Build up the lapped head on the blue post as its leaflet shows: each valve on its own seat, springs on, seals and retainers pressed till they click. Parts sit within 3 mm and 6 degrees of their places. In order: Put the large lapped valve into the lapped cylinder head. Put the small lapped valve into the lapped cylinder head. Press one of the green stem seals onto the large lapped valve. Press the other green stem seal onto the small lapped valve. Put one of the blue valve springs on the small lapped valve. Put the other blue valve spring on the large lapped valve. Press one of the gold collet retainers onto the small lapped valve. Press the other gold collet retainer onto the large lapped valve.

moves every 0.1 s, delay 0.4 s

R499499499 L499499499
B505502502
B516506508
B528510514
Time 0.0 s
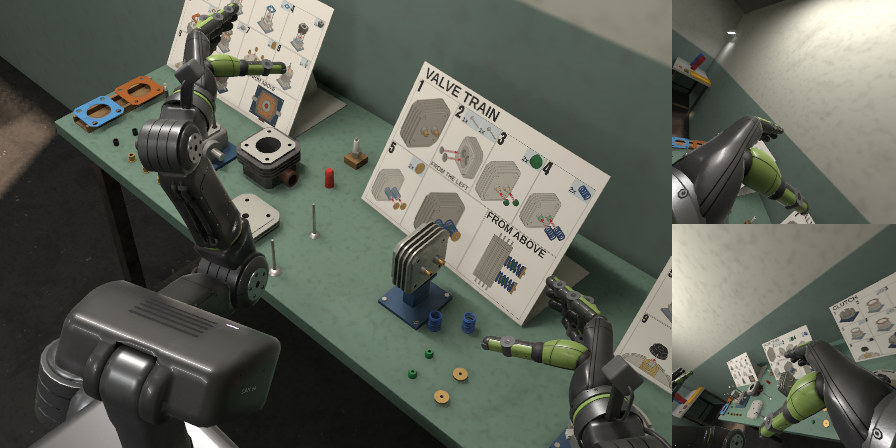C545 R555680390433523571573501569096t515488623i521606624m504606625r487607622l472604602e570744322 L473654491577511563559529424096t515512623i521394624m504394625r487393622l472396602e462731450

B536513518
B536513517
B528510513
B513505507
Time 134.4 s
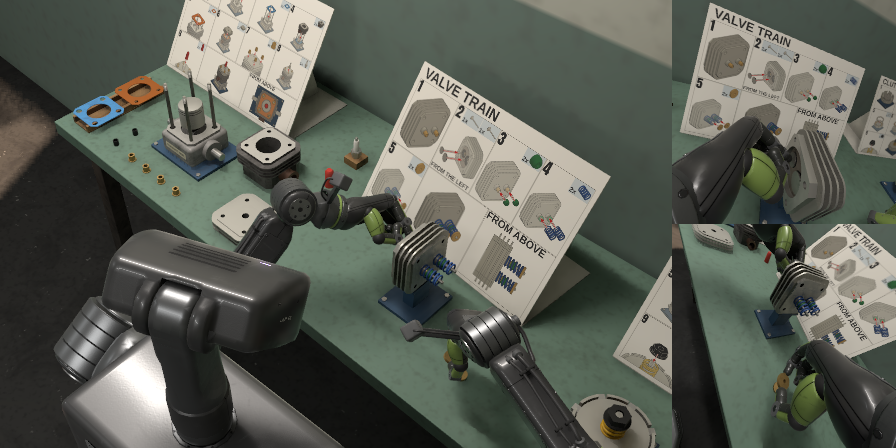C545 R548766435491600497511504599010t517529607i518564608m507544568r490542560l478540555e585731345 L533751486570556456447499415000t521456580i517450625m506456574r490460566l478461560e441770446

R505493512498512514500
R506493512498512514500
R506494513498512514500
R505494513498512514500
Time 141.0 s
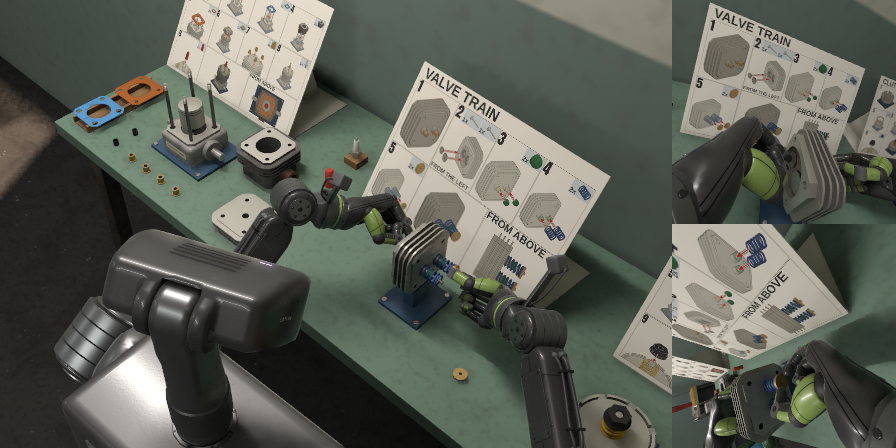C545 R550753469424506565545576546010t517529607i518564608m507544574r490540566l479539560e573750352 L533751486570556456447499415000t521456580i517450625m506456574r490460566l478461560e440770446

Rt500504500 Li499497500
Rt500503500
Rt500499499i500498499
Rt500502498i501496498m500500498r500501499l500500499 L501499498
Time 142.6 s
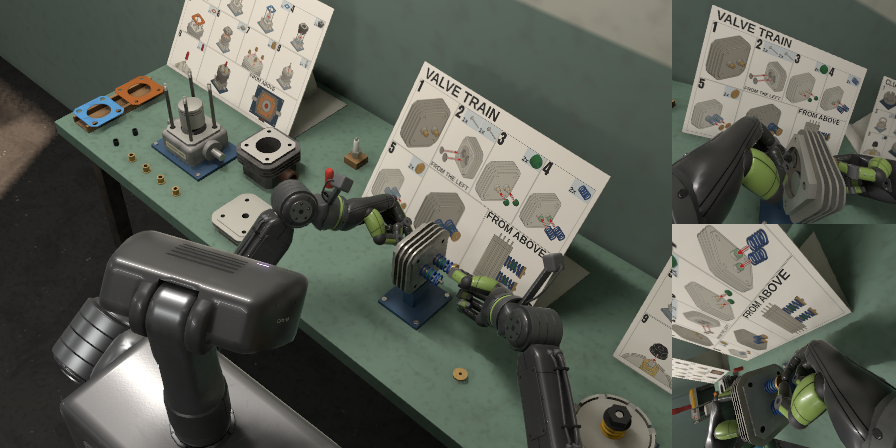C545 R550753470425506566546576545000t517538605i519554605m507544574r490541566l479539560e573750353 L534751486571556458449500414000t521456580i517451625m506456574r490460566l478461560e441771446

R491498504
R495498501t502505500i500499502m500500497r500500497l500500498 L509502490
R499498498 L505501494i499493502
R501498496t501506499i500497501m500500497r500500497l500501498 L500499497i499492502
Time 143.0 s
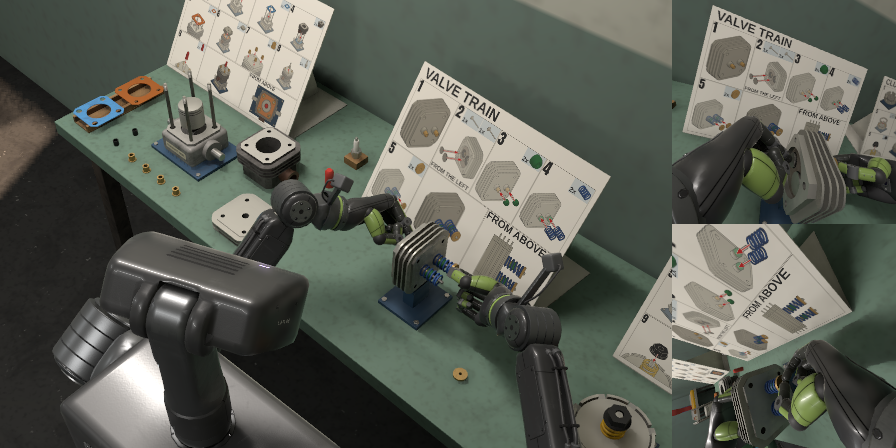C545 R550753471425506566546576545000t517537604i520553604m507544571r490540563l479539557e572750354 L534751486571557458449500414000t521456580i517450625m506456574r490460566l478461560e441771446

R501498496t501507497i500496499m500500497 L500499498i499494501
R501498497500500500500t501506497m500500497r499501498l500501498 L500498498
R500499498t501501500i500500501m500500497r499501497l500501498
Rt500497502i499505502m500499506r500499505l500499504 Li500498500
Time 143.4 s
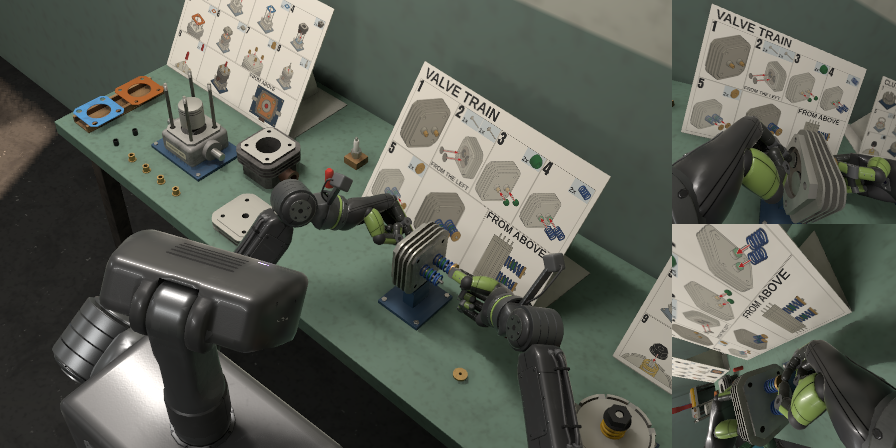C545 R550753470424506565546576546000t517538605i519554605m507544568r491540560l479539555e573750353 L533751486571556457448500414000t521456580i517450625m506456574r490460566l478461560e441771446

Rt500497502i499504502r500499505
Li500499500
Rt499487501i498512501r500500502l500500502
Rt499486502i498513500m499500502r500500502l500500502
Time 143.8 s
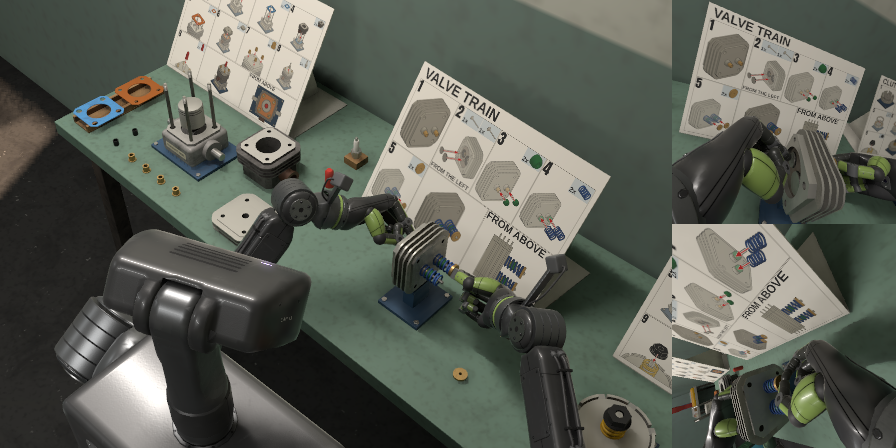C545 R550753470424506565545576546000t518540605i519553606m507544564r490541557l478541552e573750352 L534751486570556456447499415000t521456580i516447626m506456574r490460566l478461560e441770446

Rm499500502r500500502 Li500500499
Rt500495500m500501503r500500502l501500502
Rt500499499r500500502
Li500501499
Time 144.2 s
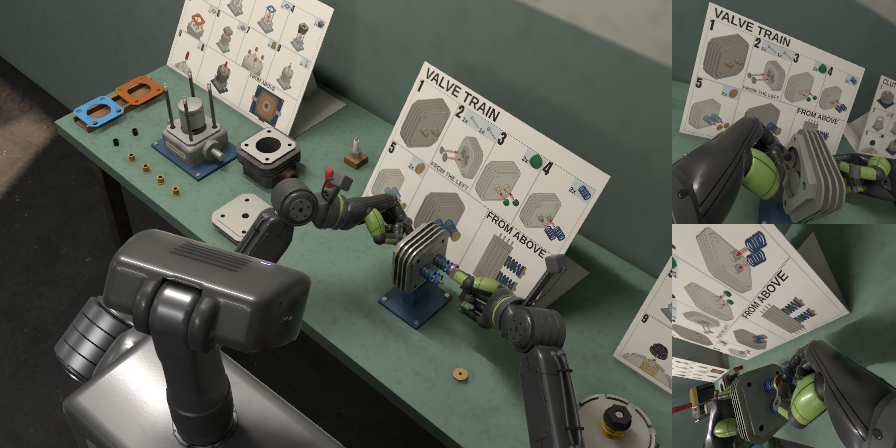C545 R550753469424506565545576546006t517532607i518562608m507543571r490540563l478539557e573750352 L534751486570556456447499415000t521456580i516447626m506456574r490460566l478461560e441770446

R499498500
R497498501
R495498502
R494498503 Li500502499
R494498503
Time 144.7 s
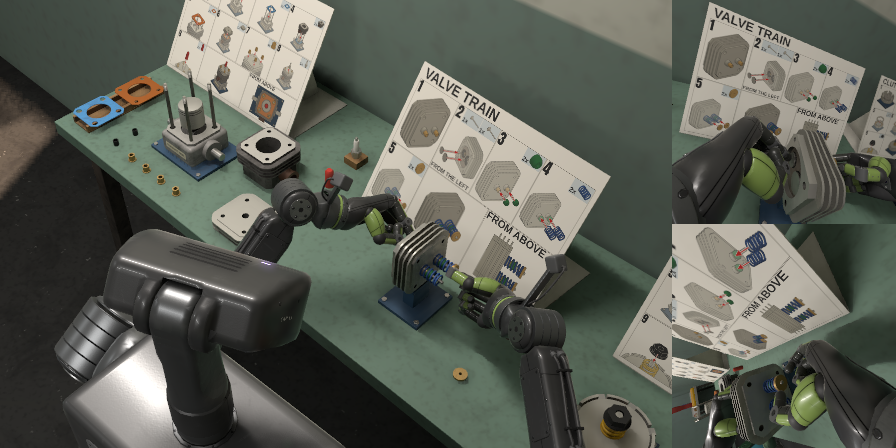C545 R550753469424506565545576546017t517525607i517569608m507544574r490540566l479539560e573750352 L534751486570556456447499415000t521456580i516448626m506456574r490460566l478461560e441770446

hold
hold
hold
Rt501505499i501495500 Li500502499
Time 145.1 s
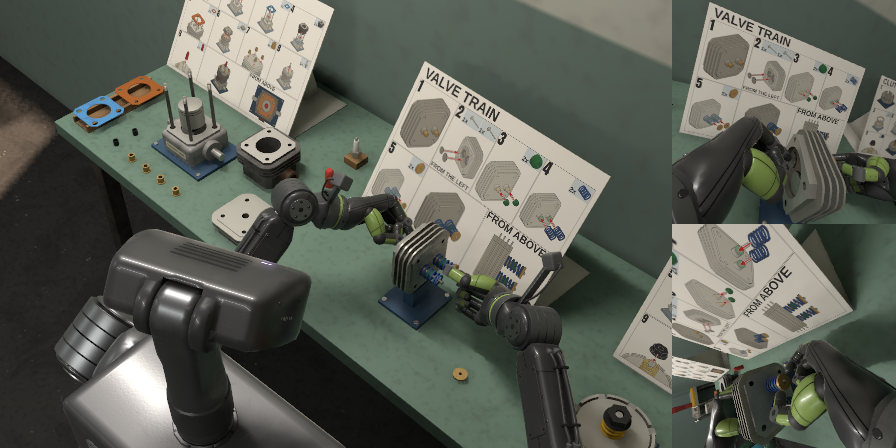C545 R549753471424506565545576546017t517525607i517569608m507544575r490540566l479539560e572750354 L534751486570556456448499415000t521456580i516448626m506456574r490460566l478461560e441770446

hold
Ri501495500
Rt500502500i499500500 Li500503499
Rt500497500i500499499
Rt499499500i500497499m500500499r500500499l500500499
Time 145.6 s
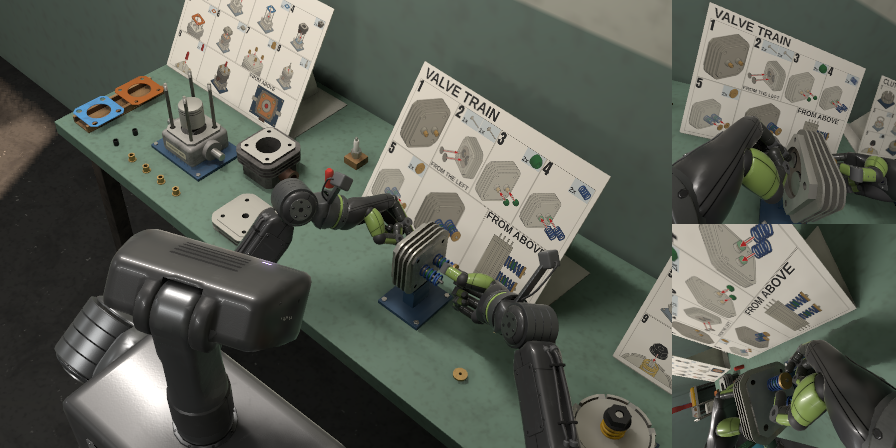C545 R548753471424506565545576546017t517525607i517569608m507544575r490540566l479539560e572750354 L534751486570556456448499415000t521456580i517448626m506456574r490460566l478461560e441770446

Rt500502499i501494498m500500497r500500497l500500497
Rt500505499i501494498
Rt500504498m500500497r500500497l501500497 Li501503499
Rt500505498i501493498m500500497r500500497l501501498 Li501504499
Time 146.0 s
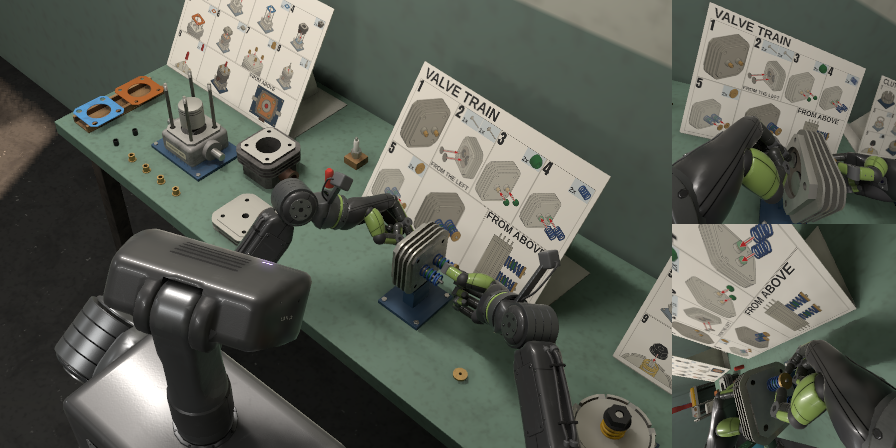C545 R548753471424506565545576546011t518529606i517566608m507544575r490540566l479539560e572750354 L534751486570556456448499415000t521456580i517449626m506456574r490460566l478461560e441770446

R500498498m500500497l501501498
R502498496m500500497r500500497l500500498 Li501505498
Rm500500497l500500498 Li501506497
R502499497m500500497r500501497l500500498 Li501506498
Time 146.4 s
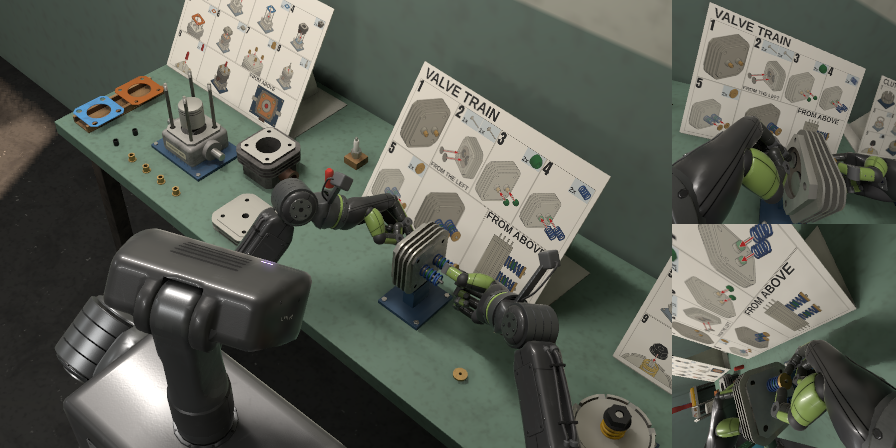C545 R548753471424506565545576546009t517529606i518563607m507544571r490540562l479539556e572750354 L534751486570556456448499415000t521456580i517449626m506456574r490460566l478461560e441770446

R501499497t500502499i501496498m500500499r500500499l500500499 Li501507497
Rt500499500i500499500m500500502r500500502l500500501 Li501508497
Rt500497500i500502500r500500502
Rt499495500i499504499 Li501509497
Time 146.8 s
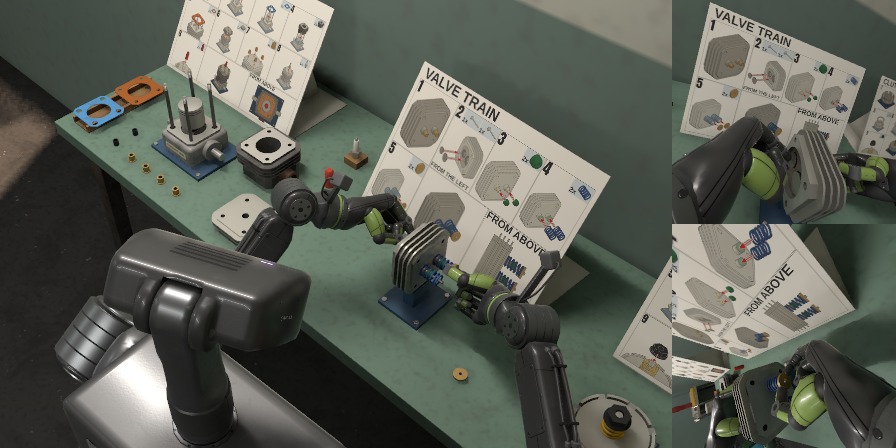C545 R548753471424506565545576546009t517530606i518563608m507544567r490540559l479540554e572750354 L534751486571556456448499415000t521456580i517447626m506456574r490460566l478461560e440770446

Rt499494500i499506499m500500502r500500502l500500502 Li502510497
Rt500497500m500500504r500500503l501499502 Li502510497
Ri500502500m500500504r500501503l501499503 Li502511496
Rm500500504r500501503
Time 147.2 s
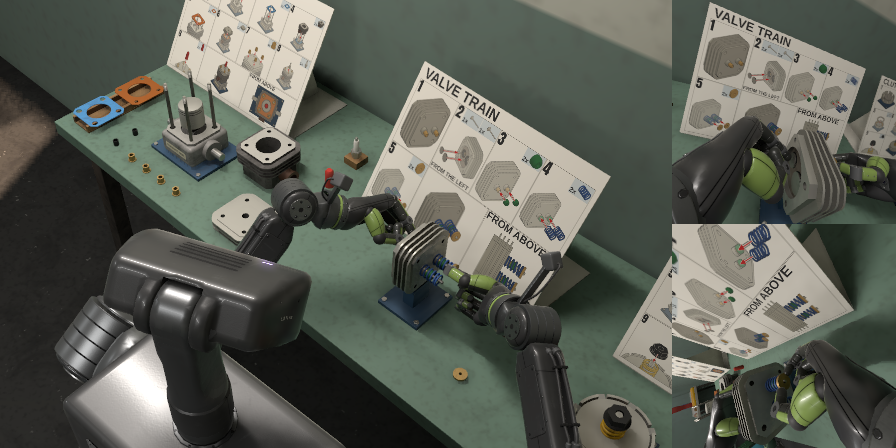C545 R549753471424506565545576546010t517529606i517565609m507544568r490540560l479540554e572750353 L534751486571556456448499415000t521456580i516447626m506456574r490460566l478461560e440770446

R502498496r500500502l500500502
R507498491r499500502l500500502 Li502511496
R511498488 Li502512496
R511499488l500500501
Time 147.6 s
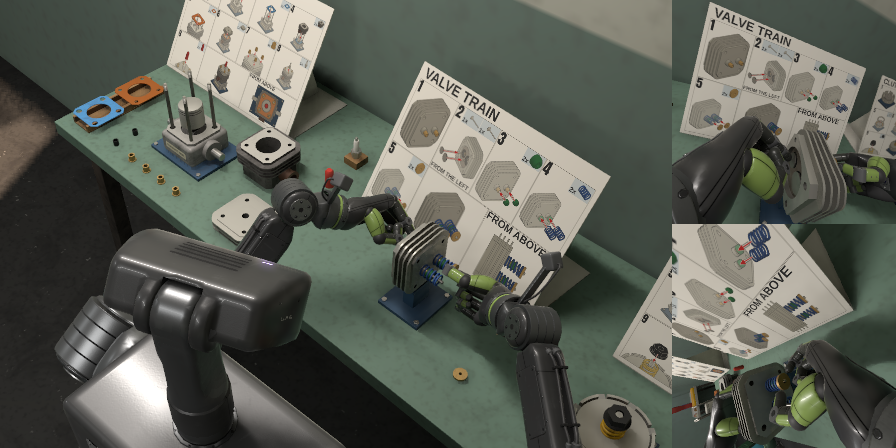C545 R549753471424506565545576546018t517524606i517570608m507544572r491540563l479539557e572750353 L534751486570556456448499415000t521456580i517448626m506456574r490460566l478461560e440770446

R507499491
R503499495 Li502514495
Li503514494
Li503515494
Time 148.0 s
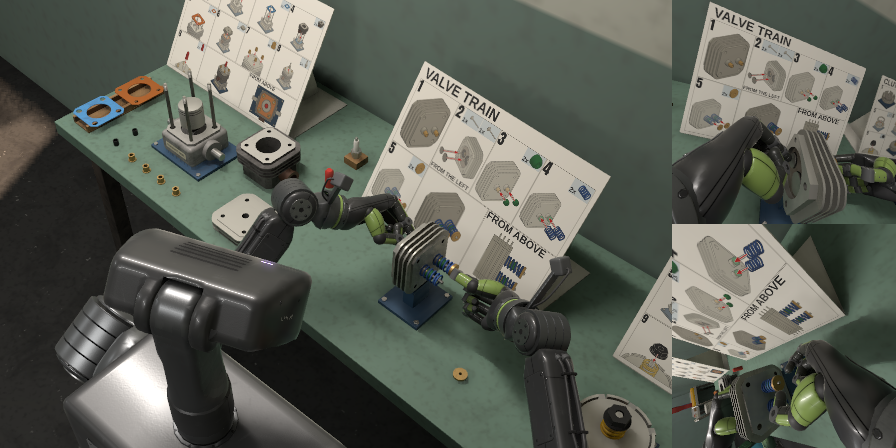C545 R552752467424506565546576546018t517524606i517570608m507544574r490540566l479539559e573750351 L534751486570556456448499415000t521456580i517449626m506456574r490460566l478461560e441770446

hold
Li498515494
R499498497 Li497516493
hold
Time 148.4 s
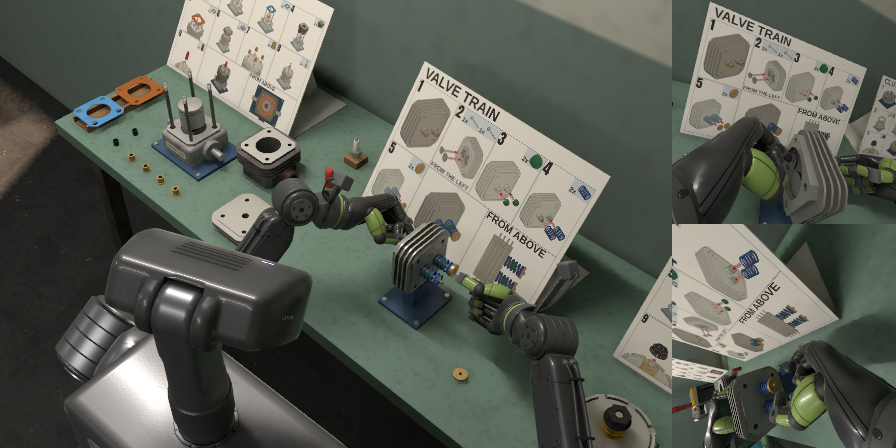C545 R554753466424506565545576546018t517524606i517570608m507544574r490540566l479539559e574750349 L534752486570556456448499415000t521456580i517450625m506456574r490460566l478461560e441770446

R499498497 Li500517493
hold
Li504517493
hold
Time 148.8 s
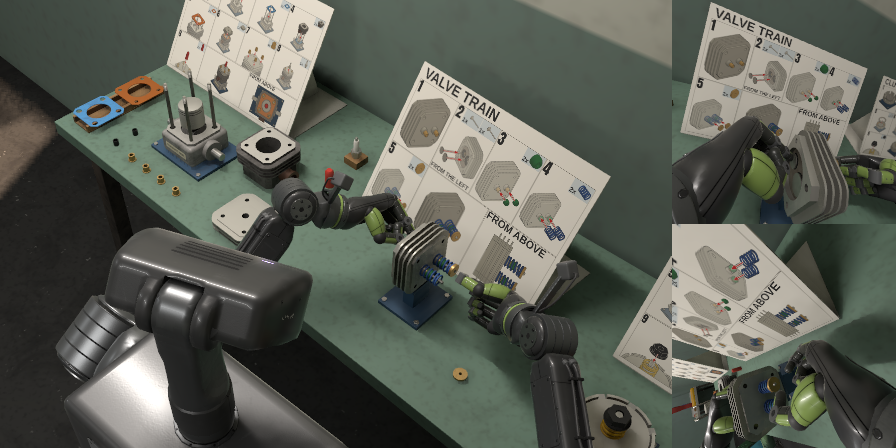C545 R554753466424506565545576546018t517524606i517570608m507544574r490540566l479539559e574750349 L534751486571556457448499415000t521456580i519450626m506456574r490460566l478461560e440770446

R499498498t500498500i500502499
R502498495499500499500
R505499490498501497500i500502500 Li504517493
R504500487496502493500
R502502486493503489500e510487494
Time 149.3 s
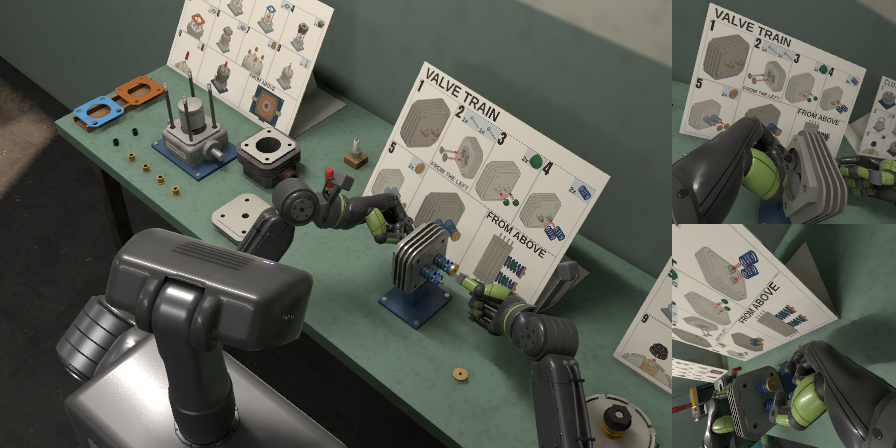C545 R554753466424506565545577546018t517524606i517570608m507544574r490540566l479539559e574750348 L534751486571556457448500415000t521456580i517451625m506456574r490460566l478461560e441770446

R499502485492503486500
R498503484491503485500
R496504483490504484500
R495504484490504484500
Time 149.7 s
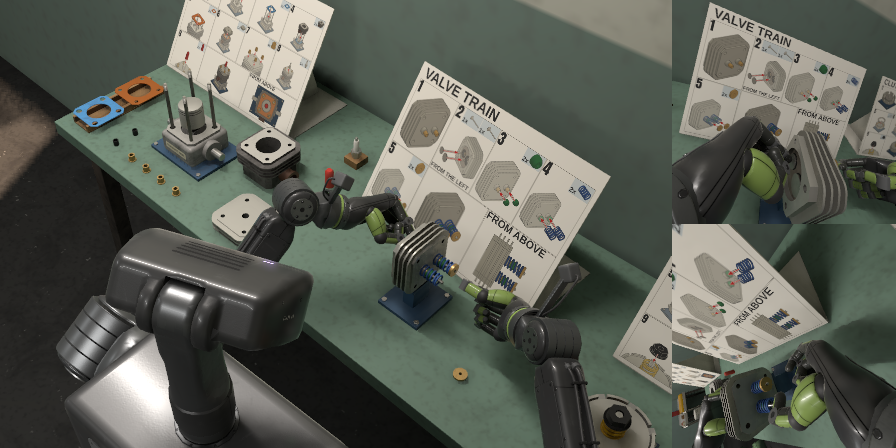C545 R556753462426512566550576542021t517522606i517572608m507544574r490540566l479539559e576749346 L534751486571556457448500415000t521456580i517451625m506456574r490460566l478461560e441770446

R493505485490504485500
R493506485490504485500
R492506485491504484500
R492507485491503484500 Li504517492
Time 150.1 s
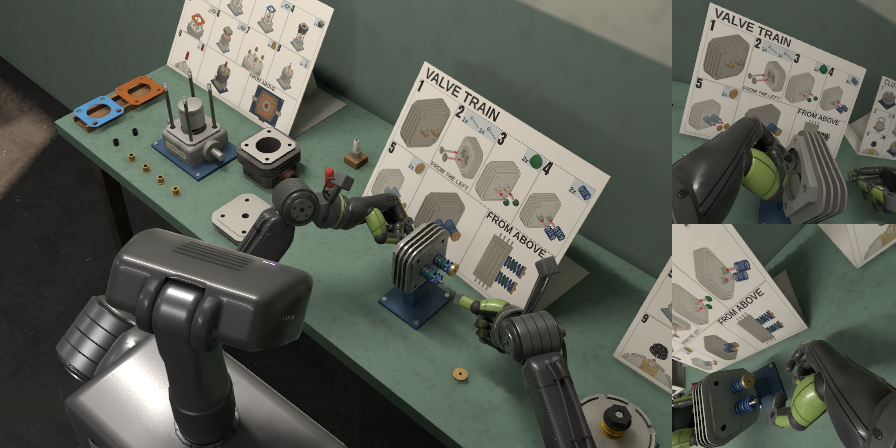C545 R555756455436540566570566528021t517522606i517572608m507544574r490540566l479539559e580743344 L534751486571556457448500415000t521456580i517451625m506456574r490460566l478461560e441770446

R491507486490503485500
R491508486490504485500 Li505519491
R492509487490504484500 Li505519491
R492510487490504484500e495494520
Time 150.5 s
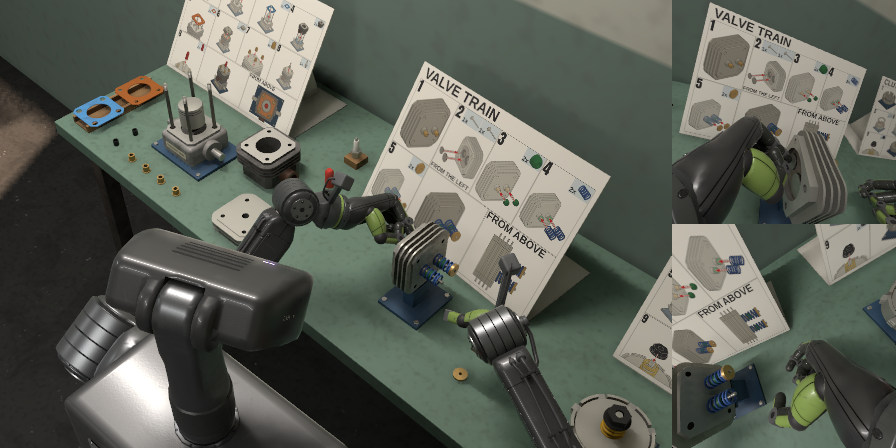C545 R553760449452562562585551514021t517522606i517572608m507544574r490540566l479539559e581740346 L534751486571556457448500415000t521456580i517451625m506456574r490460566l478461560e441770446

R492511487490504485500
R493512488491504485500 Li505520491
R494512489491504485500
R495512490491504486500
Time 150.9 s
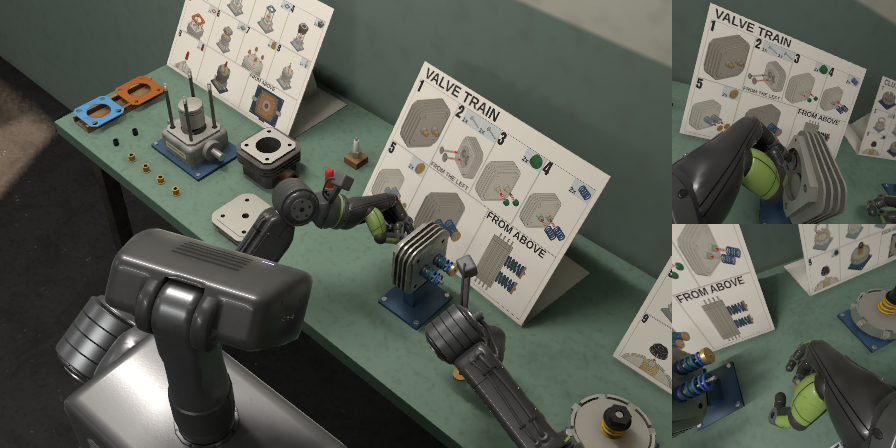C545 R551765443471579554595532503021t517522606i517572608m507544574r490540566l479539559e579738353 L534751486571556457448500415000t521456580i517450625m506456574r490460566l478461560e441770446

R496510492493503489500 Li505521490
R497507494495502492500
R499503497497501496500
Li506522490
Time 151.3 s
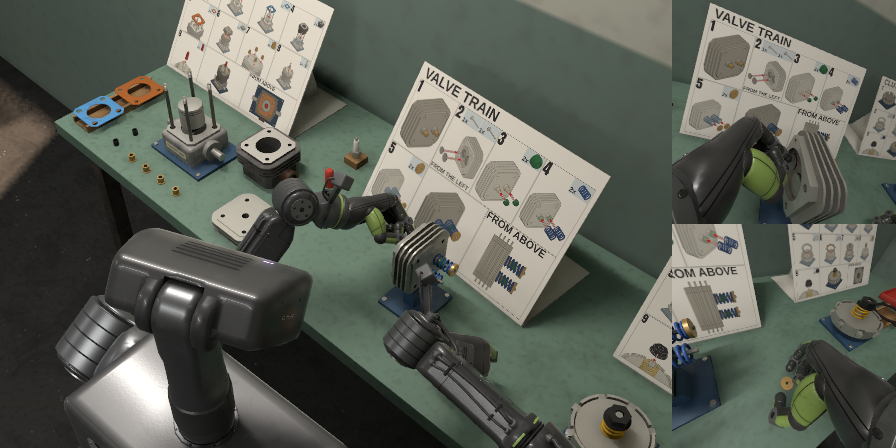C545 R549771438493590543599510494021t517522606i517572608m507544574r490540566l479539559e576737361 L534751486571556457448500415000t521456580i517450625m506456574r490460566l478461560e441770446

hold
hold
hold
Li505520491
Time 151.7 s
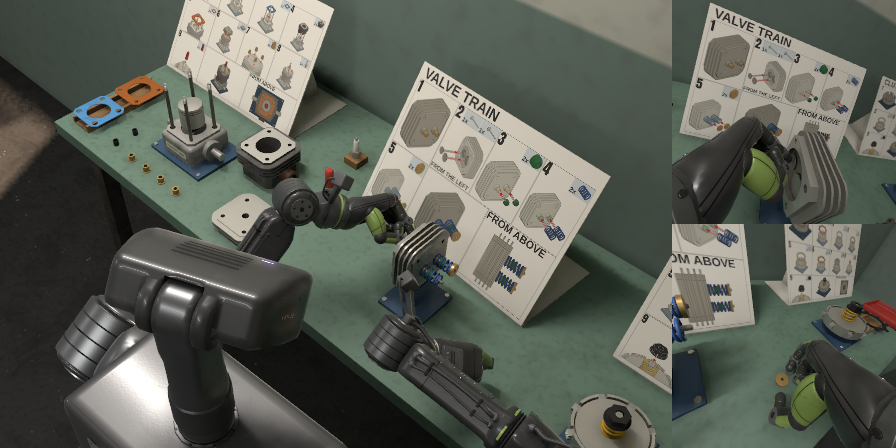C545 R549774437503593537600500491021t517522606i517572608m507544574r490540566l479539559e573738366 L534751486571556457448500415000t521456580i517450625m506456574r490460566l478461560e441770446

R498498498
R498499499
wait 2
R499498498
R500499498
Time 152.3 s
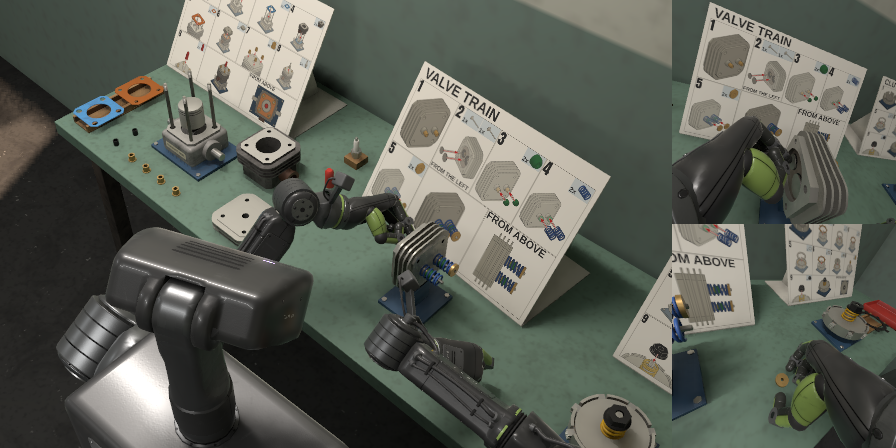C545 R549774437503593537600500492021t517522606i517572608m507544574r490540566l479539559e573738366 L534751487571556457448500415000t521456580i517452625m506456574r490460566l478461560e441770446

R505503498
R509509499
R509511499e504500494
R507511499
R503509499 Li505519491
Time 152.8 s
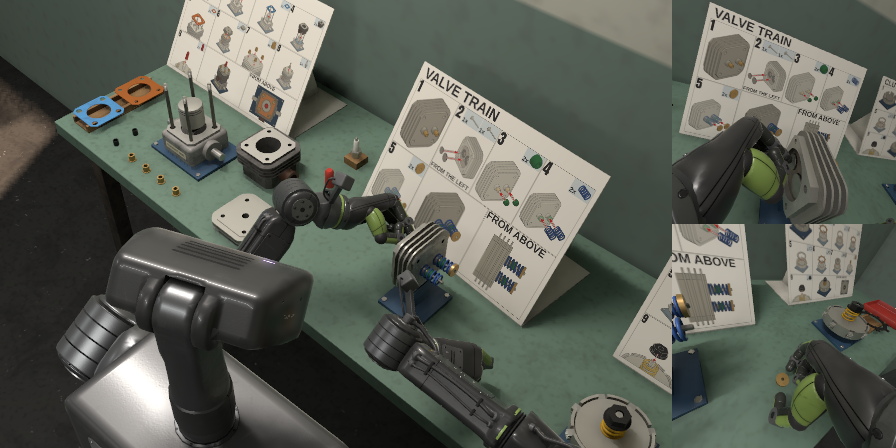C545 R549775437503593537600500492021t517522606i517572608m507544574r490540566l479539559e573738366 L534751487571556457448500415000t521456580i517452625m506456574r490460566l478461560e441770446

R500508498
R499504498
Li505520490
Ri499500500
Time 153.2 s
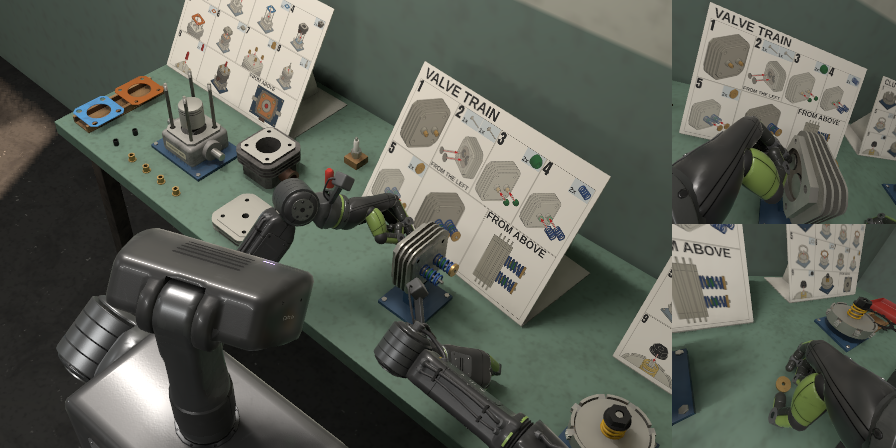C545 R553780437503593537600500492021t517522606i517572608m507544574r490540566l479539559e574739364 L534751487571556457448500415000t521456580i517452625m506456574r490460566l478461560e441771446

Rt500505500i500495500
hold
Li506522489
Ri501496500
Ri501496500
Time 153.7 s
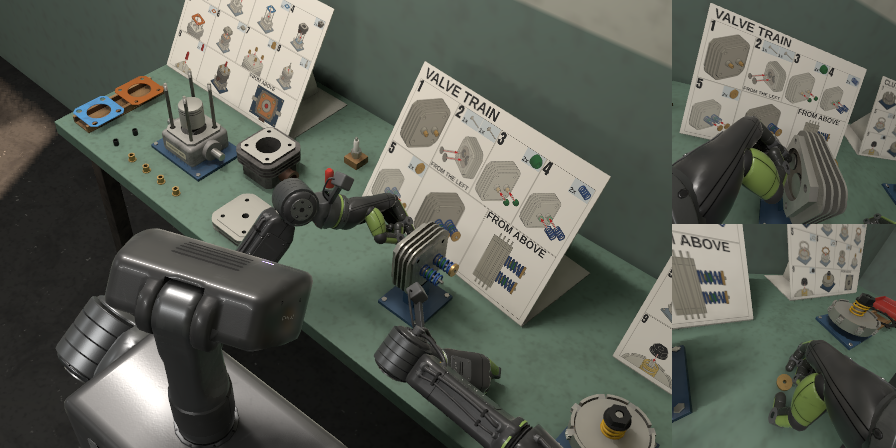C545 R553781437503593537600500492021t517522606i517572607m507544574r490540566l479539559e574740363 L534751486571556457448500415000t521456580i517450625m506456574r490460566l478461560e441771446

Rt500502500i501496500
Rt500503500i500496500 Li506523489
Ri499500500
Rt500501500i500499500
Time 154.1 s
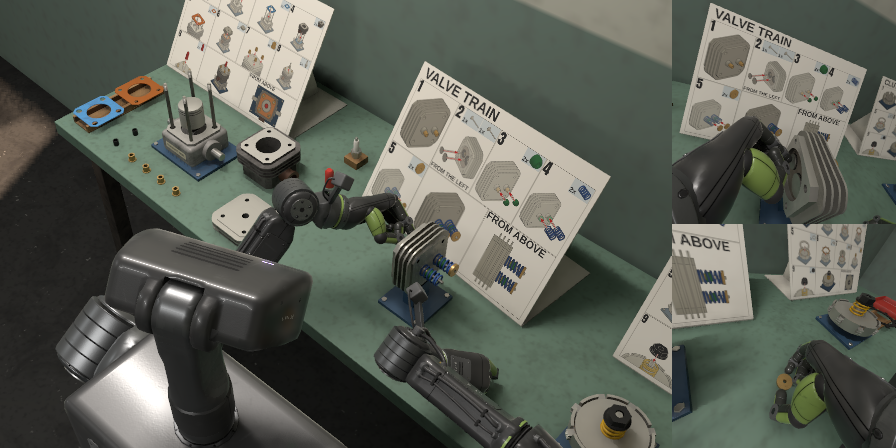C545 R553782437503593537600500492014t518527606i517567607m507544574r490540566l479539559e574740363 L534751486571556457448500415000t521456580i517450625m506456574r490460566l478461560e441771446

Rt500503499i501497499m500500497r500500497l500500498 Li506523488
Rl501500497 Li506523488
R500496499t500503499i501495499m500500497r500500497
R500493499m500500497r500500497l501501497 Li506524488
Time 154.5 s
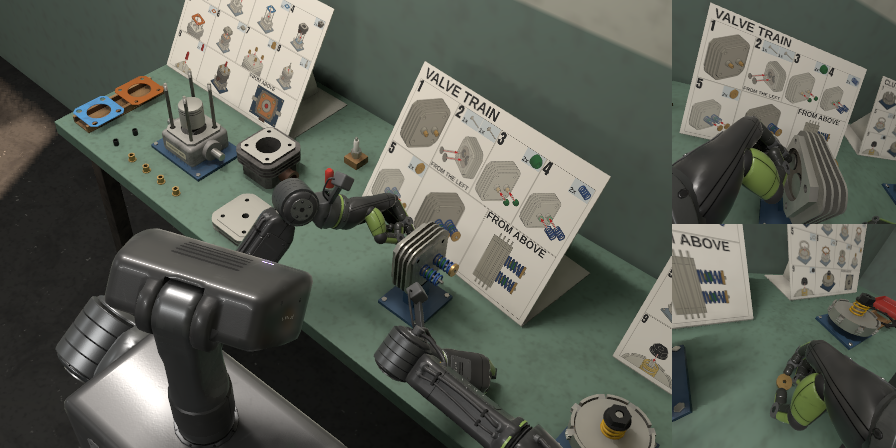C545 R553781437503593537600501492011t518528606i518563608m507544574r490540566l479539559e574740363 L534751486571556457448500415000t521456580i517451625m506456574r490460566l478461560e441771446

R499489499m500500497
R499486498t500501499i500497498m500500497r500501497
R499485499l500501499
R499486498r500501499
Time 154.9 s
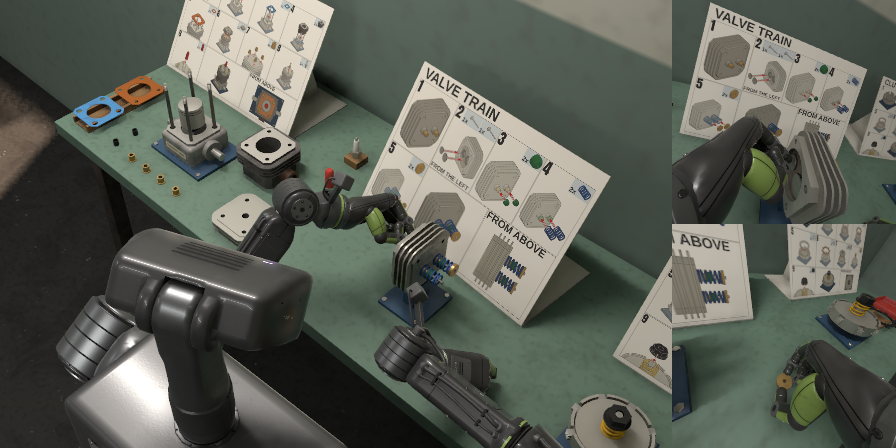C545 R553781437503593537600500492009t518529606i518563608m507544571r490540563l479539557e574740363 L534751487571556457448500415000t521456580i517451625m506456574r490460566l478461560e441771446

R498491498t499501499i500498500
hold
R499498499 Li507524487
hold
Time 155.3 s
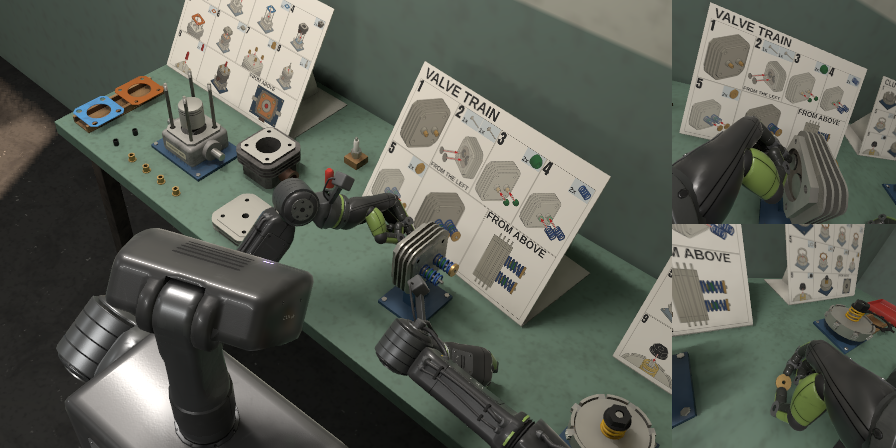C545 R553777437503593537600500492009t518529606i518562607m507544567r490541560l479540554e575738364 L534751487571556457448500415000t521456580i517451625m506456574r490460566l478461560e441771446

hold
hold
R500495499502500501500 L490498498
R500491500503500503500 L483498499
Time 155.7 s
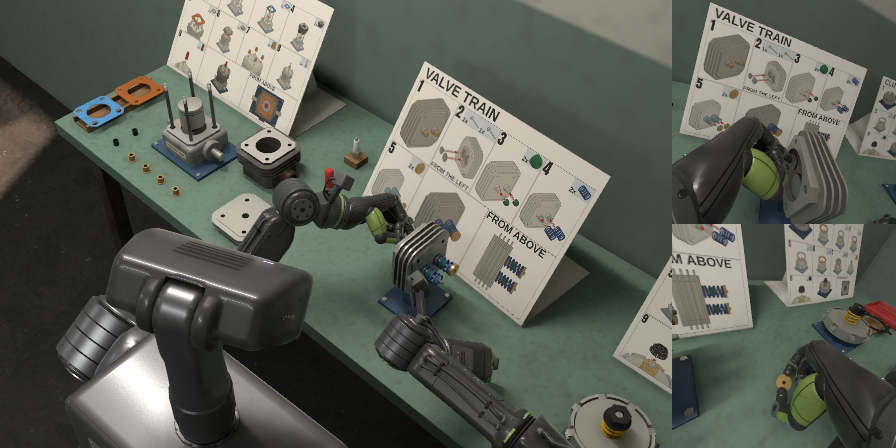C545 R553775437503593537600500492009t517529606i518563608m507544567r490541560l479541554e575737364 L534751487571556457448500415000t521456580i517451625m506456574r490460566l478461560e441771446

R499489501505500507500e506496492 L478497493i504515492
R500490503507499511500 L481499486i499495504
R502490505509499514500 L491501485i497486507
R502490505510500515500 L500500488i498491505
R501489505511500515500 L505499491i498493503
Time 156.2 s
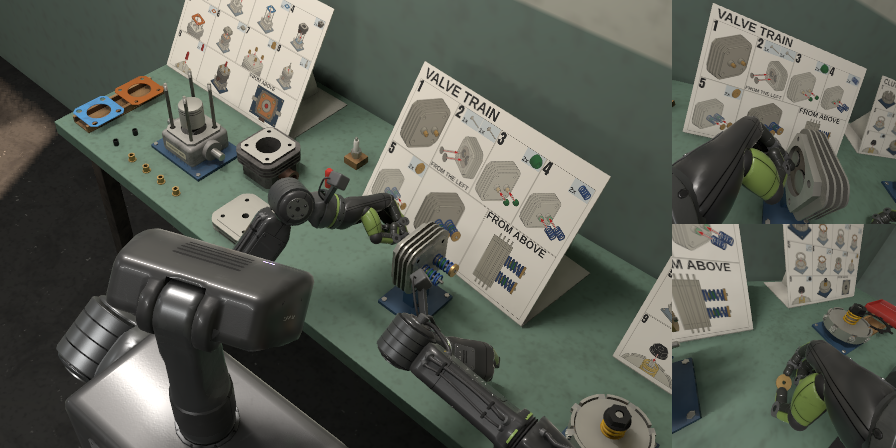C545 R553773437501592539600503492009t517529606i518563608m507544567r490541560l479541554e575737363 L531751486571556456448500415000t521457581i520468617m506456574r490460566l478461560e438771447

R500489505511499515500 L505499493i499496502
R500489506511499515500 Li500498501
R500490506511499516500e503504483 Li500498501
R500491506510500516500e503504484 Li500498501
